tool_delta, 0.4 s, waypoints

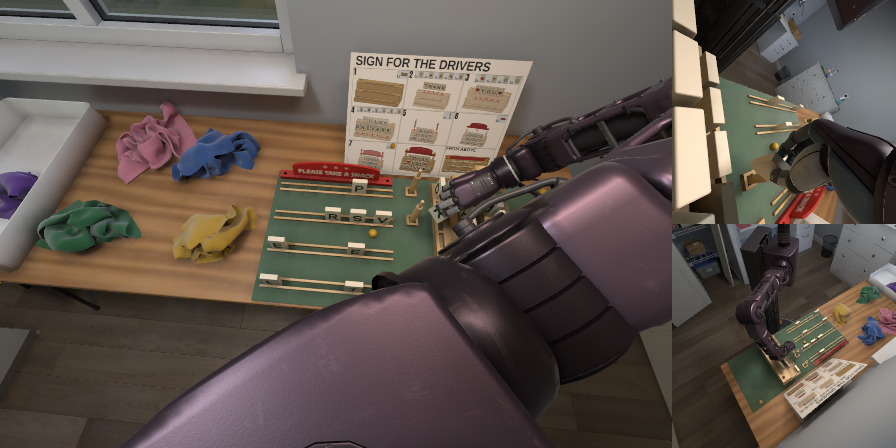R 249 520 295, -21 95 22, -86 -8 -50, 8, tips 13 30 104, 19 51 103, 3 51 101, -8 34 55, -18 33 50. Base. Head -32 64. Camera 655, 0 90 44, 100 0 0

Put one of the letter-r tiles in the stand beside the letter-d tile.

R470470521545517552492t500508498i500498499m500497499l500500499 B500500500
